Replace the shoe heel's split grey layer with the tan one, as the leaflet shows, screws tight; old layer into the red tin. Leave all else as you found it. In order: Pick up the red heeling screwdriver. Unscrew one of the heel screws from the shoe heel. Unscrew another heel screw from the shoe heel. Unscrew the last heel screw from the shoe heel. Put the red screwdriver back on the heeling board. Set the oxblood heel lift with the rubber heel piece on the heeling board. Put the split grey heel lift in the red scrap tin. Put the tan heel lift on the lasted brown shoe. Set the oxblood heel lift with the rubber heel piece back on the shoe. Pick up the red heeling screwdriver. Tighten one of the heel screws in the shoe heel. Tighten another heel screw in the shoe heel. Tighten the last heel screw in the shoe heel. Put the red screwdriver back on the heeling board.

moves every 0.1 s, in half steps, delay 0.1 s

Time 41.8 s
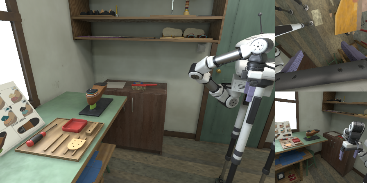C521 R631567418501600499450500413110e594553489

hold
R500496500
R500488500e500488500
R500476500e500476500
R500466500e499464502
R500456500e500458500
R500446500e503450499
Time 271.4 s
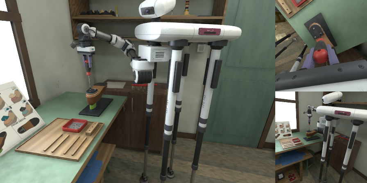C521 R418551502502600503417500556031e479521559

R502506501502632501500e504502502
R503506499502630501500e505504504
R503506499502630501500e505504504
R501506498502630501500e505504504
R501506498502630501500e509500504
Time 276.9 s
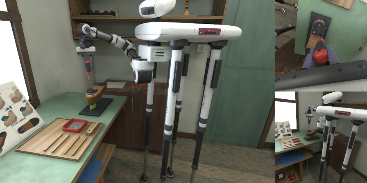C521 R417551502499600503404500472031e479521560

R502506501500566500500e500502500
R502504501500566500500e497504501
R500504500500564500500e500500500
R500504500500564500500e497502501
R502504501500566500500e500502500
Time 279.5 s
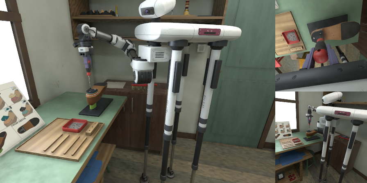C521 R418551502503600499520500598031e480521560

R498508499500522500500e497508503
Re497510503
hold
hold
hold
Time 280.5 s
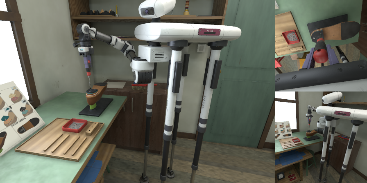C521 R418551502503600499516500599031e478524560

R502480501500406500500e502484495
R504486500500380500500e500490496
R507492499500376500500e501496498
R510498498499374497500e504498500
R510500498499374497500e505500502
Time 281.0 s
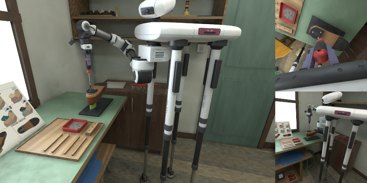C521 R419547502502600502443500582031e478522559

R512498497498374499500e509500504
R512498497498374499500e514496504
R515500496500374500500e516496503
R515500496500374500500e508506506
R513500495498374499500e506510507
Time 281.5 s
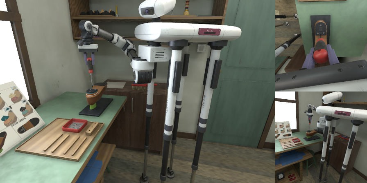C521 R422547501500600503401500487031e480521560

R511500494499374497500e508504506
R511500494501374498500e512498503
R511500496500376500500e512500503
R506500496498390499500e508506506
R503500497498408499500e508498501
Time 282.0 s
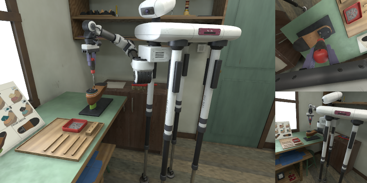C521 R425547499497600502466500406031e483522561

R501500498500436500500e504498500
R500500500500458500500
R500498500500480500500
hold
hold
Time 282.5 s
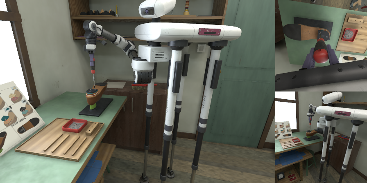C521 R426547499497600499518500402031e483524562

R500500500500500500500
hold
R500504500
R502508501
R504514502
R502516501
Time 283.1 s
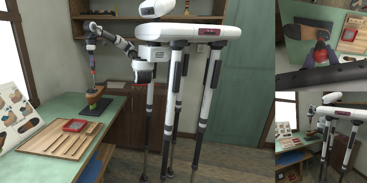C521 R426548499496600499518500402031e483524562

R500514500500526500500e513488499
R500508500501572498500e520470494
R499508502500610500500e516476494
R499508502500626500500e503492497
R499508502500630500500e495500498
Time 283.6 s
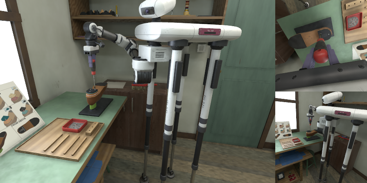C521 R426549500496600502466500406031e486521562

R499510502500630500500e487510501
R499510502500630500500e488510501
R501508503498630499500e491508500
R501508503500630500500e497504501
R502508501500630500500e502500501
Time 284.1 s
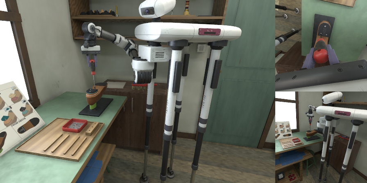C521 R426550500500600503401500490031e484521561

R502508501500630500500e504500502
R503508499500630500500e504502502
R503508499500630500500e501506503
R501508498500630500500e502508505
R501508498499630502500e502508505
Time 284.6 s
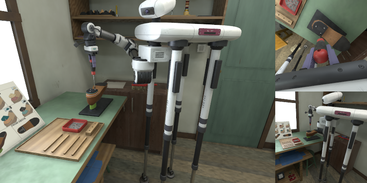C521 R427550500503600502447500585031e484520561

R501508498499630502500e504510506
R501508498499630502500e511504505
R499508497500630500500e512500503
R499508497502630501500e509502504
R499508497502628501500e505504502
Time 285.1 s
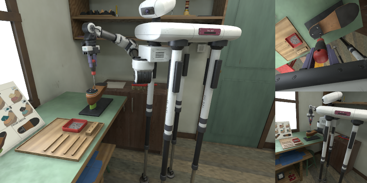C521 R427550500503600498554500584031e486521561

R499508497502628501500e506506505
R497506497500630500500e505502502
R496506498500604500500e505500502
R498506499500556500500
hold
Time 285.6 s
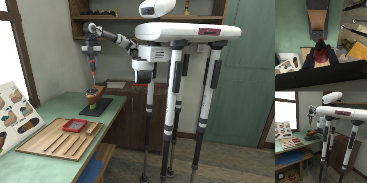C521 R427550499500600497600500501031e487521562

hold
R500506500500500500500
hold
R500498500e493508501
R500488500500492500500e483516503
R499486502500450500500e473528506
R499490502500404500500e479516502
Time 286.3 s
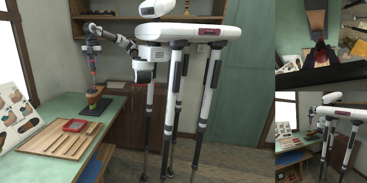C521 R427549499500600497600500500031e486522562

R499498502498378499500e490504498
R502498501501372498500e497494497
R501500503500372500500e495498498
R499498502500372500500e496500500
R498500504498372499500e496502500
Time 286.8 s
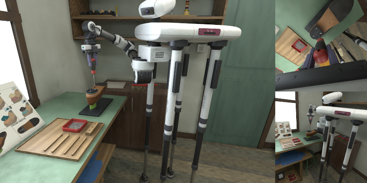C521 R427548500502600498557500583031e483524562

R499500502498372499500e500492496
R499500502500372500500e502490496
R499500502500372500500e502492496
R497500501500370500500e499496497
R497500501499370497500e499496497
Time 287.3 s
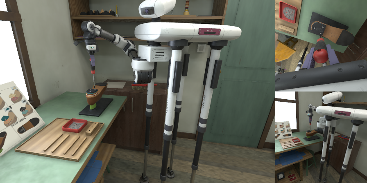C521 R426548500503600501451500587031e482522561

R498498499498372499500e501496498
R498500499498372499500e503498499
R498500499500372500500e502500501
R498500499500372500500e501504503
R499500497500372500500e501504503
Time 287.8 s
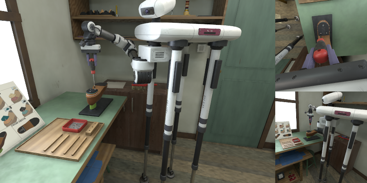C521 R426548500500600503400500494031e482522561

R499500497498370499500e501506503
R499498497499370497500e504500502
R499498497499372497500e505500502
R502500496500372500500e505500502
R502500496500380500500e493518506
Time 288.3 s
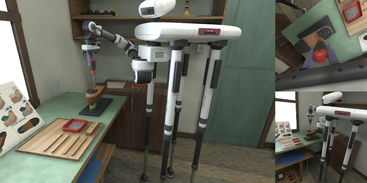C521 R426548500498600501462500408031e483523561

R501500498500420500500
hold
R500500500500494500500
hold
hold
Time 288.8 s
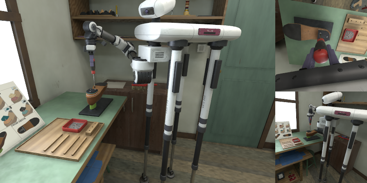C521 R426548499497600500518500402031e481526562

R502502501e512488499
R502504501e518482499
R502510501e515488500
R502516501500508500500
R499512502500548500500
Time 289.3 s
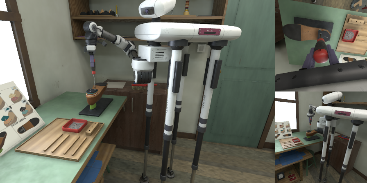C521 R426549499497600500518500402031e484524562

R499508502500594500500e513482495
R499506502500622500500e502492496
R499506502500630500500e492502499
R499506502500630500500e492500499
R501506503500630500500e492502499
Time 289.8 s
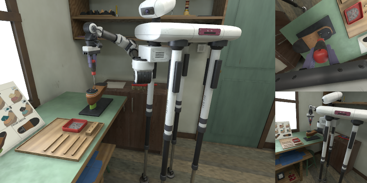C521 R426550500497600502446500416031e485521561

R501506503500630500500e494504499
R501506503500630500500e497504501
R502506501500630500500e496502498
R502506501500630500500e496504500
R503506499500630500500e497506503
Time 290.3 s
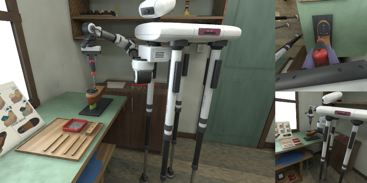C521 R426550500500600503401500512031e484521561

R503506499500630500500e498506504
R503506499500630500500e504502502
R503506499500630500500e508500501
R503506499500630500500e507502503
R501504498500630500500e505506504
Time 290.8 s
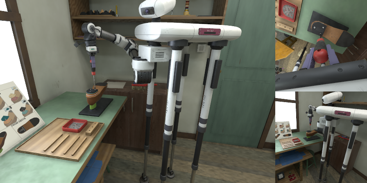C521 R427550500503600501468500595031e485521561

R501504498500630500500e505506504
R501504498500630500500e505506504
R499504497500630500500e505504504
R499504497500630500500e503506503
R499502497500630500500e504502502
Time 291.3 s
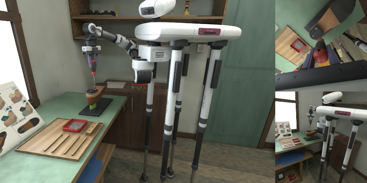C521 R427550500502600497571501570031e486521562

R499498497500612500500e504500500
R501492498500530500500
R500486500500438500500e475520502
R499488502499384497500e474514499
R499494502501372498500e487506501
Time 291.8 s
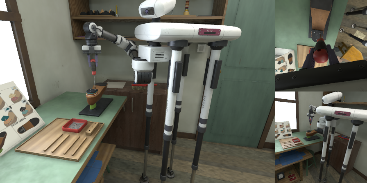C521 R427549499500600497595501530031e485524562

R501498503500372500500e499494497
R501498503500372500500e502490496
R501500503498372499500e499494497
R499500502498372499500e495500498
R497500503498372499500e496498498
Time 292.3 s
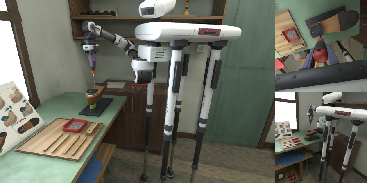C521 R427548500503600499516500599031e483523562

R497500501500372500500e497496497
R497500501500370500500e499494497
R498500499500370500500e501496498
R498500499498372499500e500500500
R498500499498372499500e500502500
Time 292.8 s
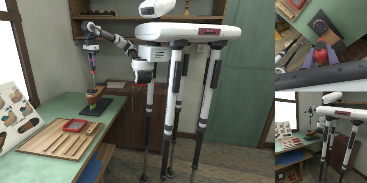C521 R427548500502600503418500557031e482522561

R498500499498372499500e498502499
R498498499500372500500e502502501
R499498497500370500500e504500502
R499500497500370500500e505500502
R499500497499372497500e505500502
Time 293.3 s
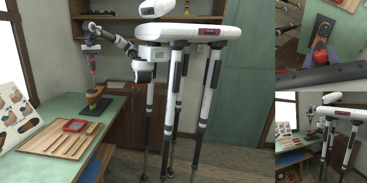C521 R426548500498600503413500451031e482523561

R501500498499372497500e505502502
R501500498500372500500e502510505
R501500498500378500500e507502503
R501500498500420500500e509494500
hold
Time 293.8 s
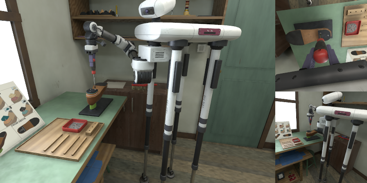C521 R426548499496600500504500400031e483524562

R500500500500494500500
hold
hold
R502502501
R502504501
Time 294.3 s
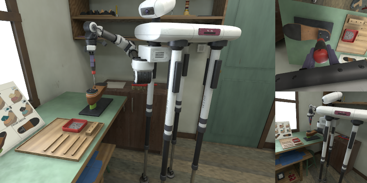C521 R426548499497600500519500402031e484523562

R502510501
R500516500500508500500
R500512500500550500500
R499506502500596500500e513478495
R499506502500624500500e503490497
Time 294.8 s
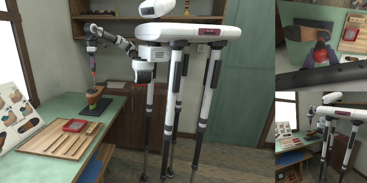C521 R426550499496600500507500400031e486523562

R497506503501630498500e493498497
R498506504500630500500e495498498
R499504502500630500500e495498498
R502504501500630500500e496502500
R502504501500630500500e494504499
